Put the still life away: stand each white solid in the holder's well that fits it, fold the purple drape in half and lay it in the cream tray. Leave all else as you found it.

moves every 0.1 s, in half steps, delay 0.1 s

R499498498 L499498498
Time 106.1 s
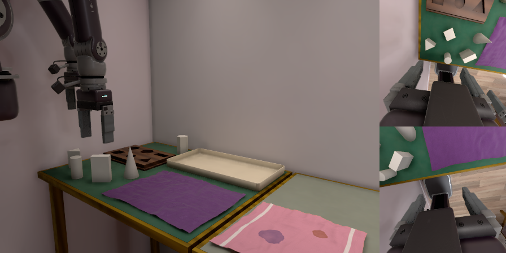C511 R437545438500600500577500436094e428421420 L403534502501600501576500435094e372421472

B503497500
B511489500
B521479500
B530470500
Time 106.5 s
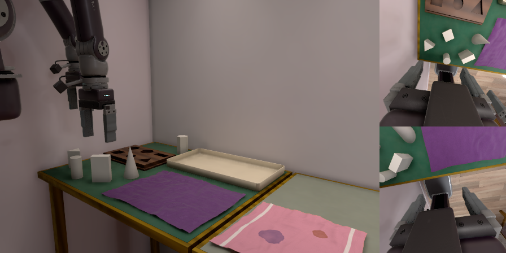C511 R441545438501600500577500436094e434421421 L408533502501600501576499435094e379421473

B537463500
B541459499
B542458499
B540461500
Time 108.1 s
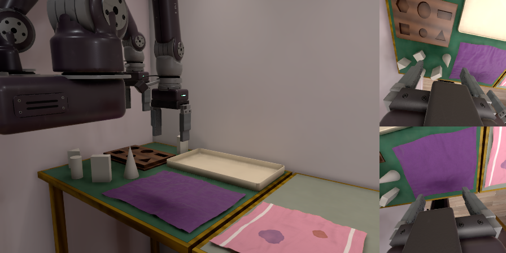C511 R486545442500600500576500436094e477421424 L452534506500600500576500435094e421421476

hold
L485506492500496500466
L468514487500490500500
L446522479500482500500
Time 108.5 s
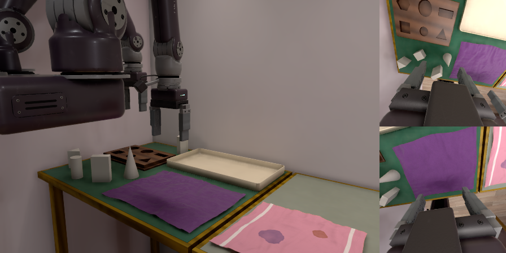C511 R486545442500600500577500436094e477421424 L449535504500600500578500438060e420421476

L430530471500476500500
L422538469500470500500
L422538469500468500500
L425538470501466502500
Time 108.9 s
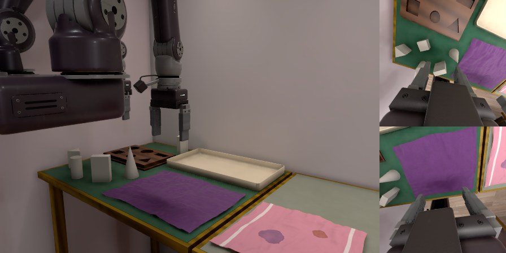C511 R485545442500600500577500436094e477421424 L433543498501600500590499456060e416421478

L428538470501466502500
L430538471498466501500
L431540473498466501500
L431546473500466500500
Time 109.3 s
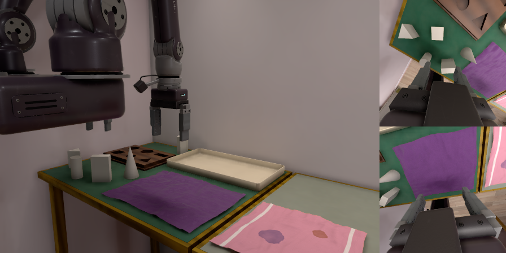C511 R485545442500600500577500436094e477421424 L417553493500600500598500481060e412426484

L430550471500466500500
L437554470500470500500
L447554476501476502500
L466544487501484502500
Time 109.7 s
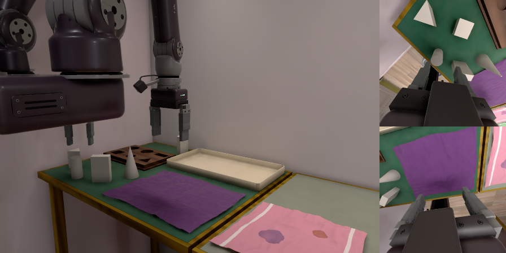C511 R485545442500600500577500436094e477421424 L405563488501600500600499501060e407435491

L483532493501490502500
L494516494
hold
hold
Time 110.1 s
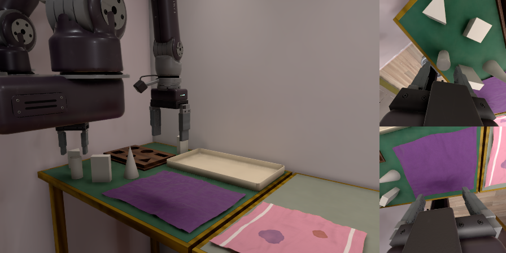C511 R485545442500600500577500436094e477421424 L401569486500600500600500508060e405443495

hold
hold
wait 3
L499496498
hold
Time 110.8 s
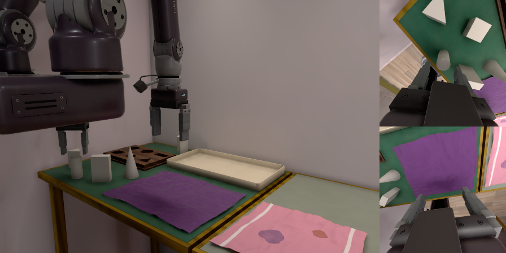C511 R485545442500600500577500436094e477421424 L401569486500600500600500508060e405443495

hold
hold
L503510501501498497500
L504520503
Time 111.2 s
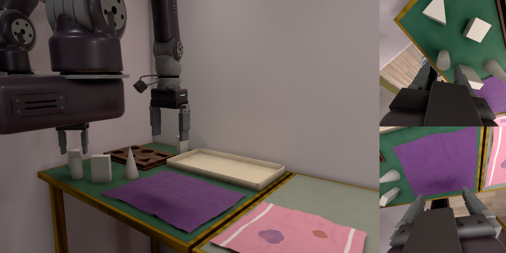C511 R485545442500600500577500436094e477421424 L402570487500600500600500508060e405444496

L502526504
L501528502
L499526498
L499518498
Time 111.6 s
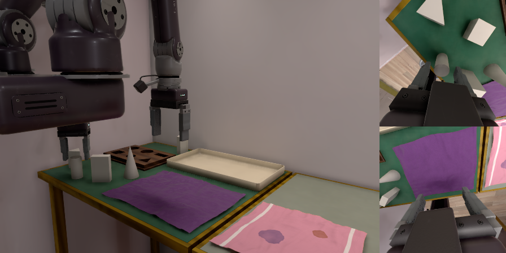C511 R485545442500600500577500436094e477421424 L402576487501600500600499508060e406450498

L499508498
L501502497
hold
L499498498
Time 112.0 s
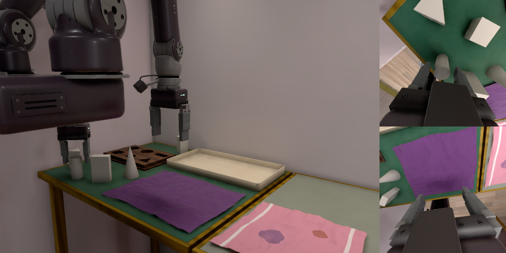C511 R485545442500600500577500436094e477421424 L402578487501600500600499509060e406452498

L499498498500500500460
L499498498500500500460
L499498498500500500460
L499498498500500500490
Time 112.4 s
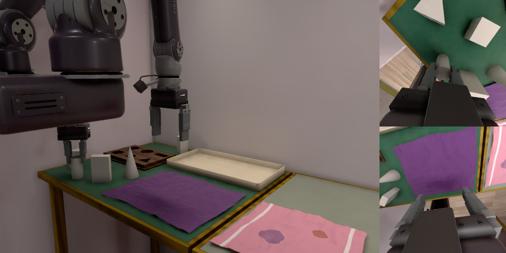C511 R485545442500600500577500436094e477421424 L402578487501600500600499509036e406452499

L499498498500500500490
L500498500500500500490
L502496499
L502480499
L505464504
L517450518
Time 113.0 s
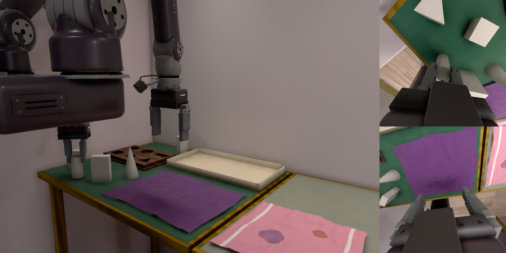C511 R485545442500600500577500436094e477421424 L402575488501600500600499509036e406447497

L530446536
L547452554
L557462569501500502500
L564472577
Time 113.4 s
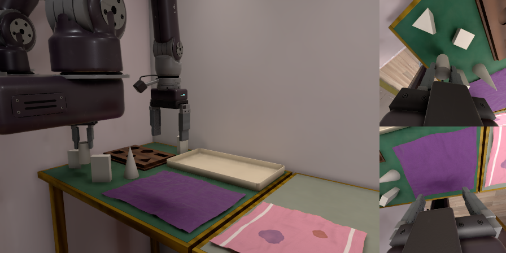C511 R485545442500600500577500436094e477421424 L410564498500600500600500508036e409437493

L565482576
L567490580
L567496580
L566504578
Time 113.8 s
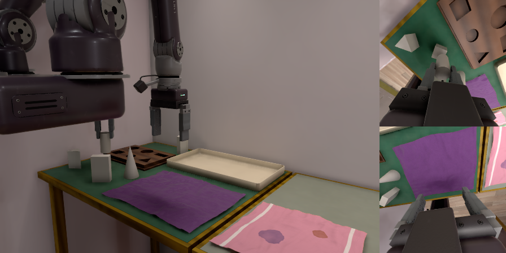C511 R485545442500600500577500436094e477421424 L425561515499600500600501509036e415439495

L563512575
L554522567502502499500
L542528550
L525526530
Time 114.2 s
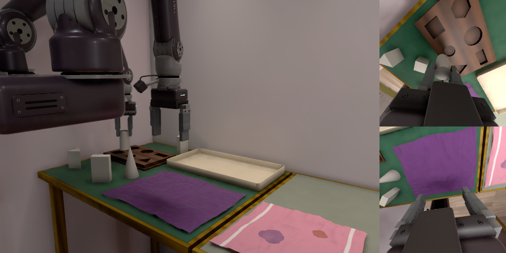C511 R485545442500600500577500436094e477421424 L437564529499600499600501508036e419446499

L510520510
L501510502
L499502498
hold
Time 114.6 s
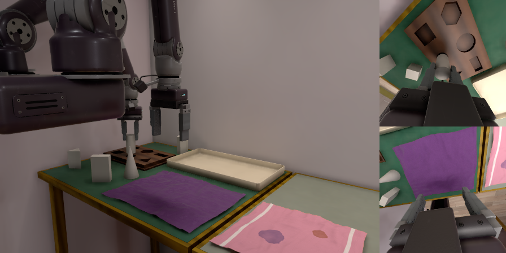C511 R485545442500600500577500436094e477421424 L440568534500600500600500508036e421452501

hold
hold
L498504496
L499510494
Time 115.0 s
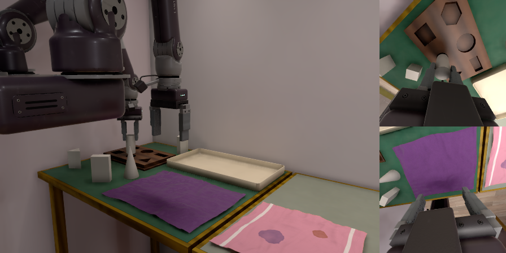C511 R485545442500600500577500436094e477421424 L440569533500600500600500508036e421453501

L499512494
L498514496
L499514498
L499514498
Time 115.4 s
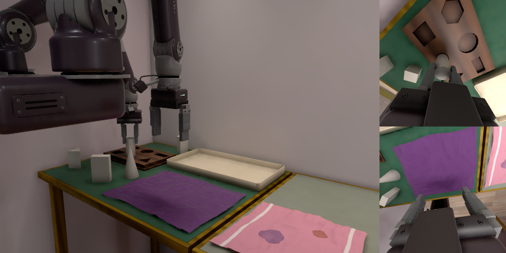C511 R485545442500600500577500436094e477421424 L440573533500600500600500508036e421456502

L499514498
L499512498
hold
hold
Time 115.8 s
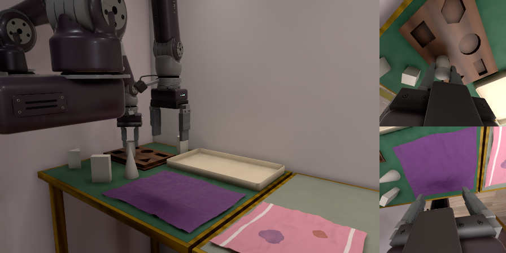C511 R485545442500600500577500436094e477421424 L440575533500600500600500508036e422458502

hold
hold
L499500498500500500523
hold
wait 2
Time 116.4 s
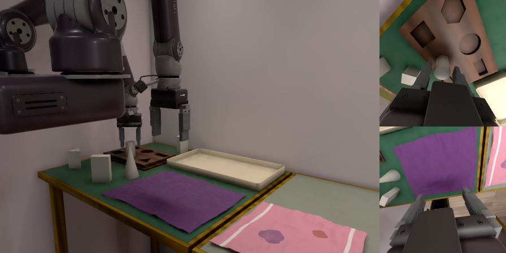C511 R485545442500600500577500436094e477421424 L440575533500600500600500508059e422458502

L500490496
L498476496
L490468490500502500500
L480464479500506500500
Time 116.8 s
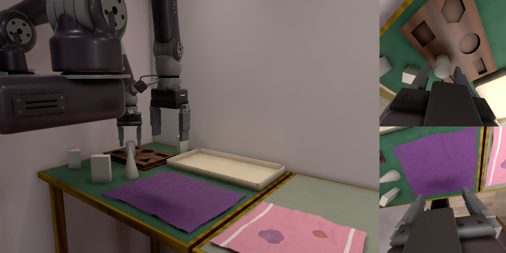C511 R485545442500600500577500436094e477421424 L440572533500600500600500507059e421454501

L463468465500508500500
L449476450500510500500
L439492440498512501500
L434508435498514501500
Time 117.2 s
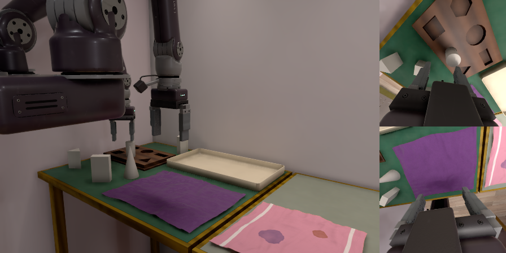C511 R485545442500600500577500436094e477421424 L431567524500600501600500501059e416445499

L440522442498514501500
L451532454498512501500
L467536468500508500500
L483530482500504500500
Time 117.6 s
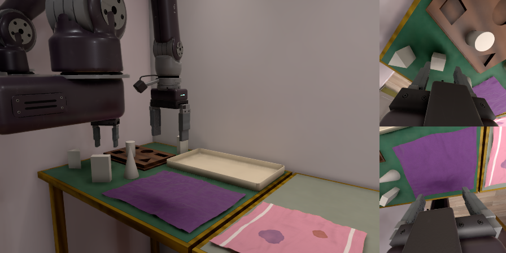C511 R485545442500600500577500436094e477421424 L419573513500600500600500491059e412448500

L494518492
hold
L499500498
hold
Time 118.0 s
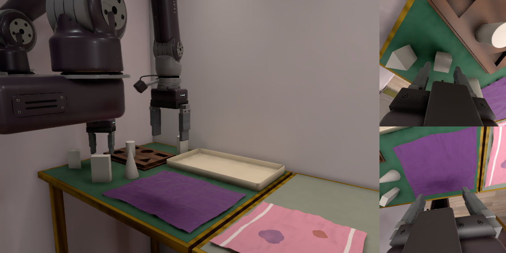C511 R485545442500600500577500436094e477421424 L417576512500600500599500490059e412451501

hold
hold
L502516499500500500506
L502536499
L500540500
